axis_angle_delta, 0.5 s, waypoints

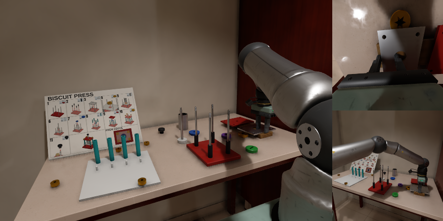R 584 -419 36, 0 0 -100, 100 5 0, 37. Base. Camera -114 316 387, 92 -31 -24, -34 -94 -6

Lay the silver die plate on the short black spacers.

position: -0.3 2.0 7.2; rotation: 0.00 0.01 1.00 10.1; gripper: 2.7
base: 0.0 0.0 0.0
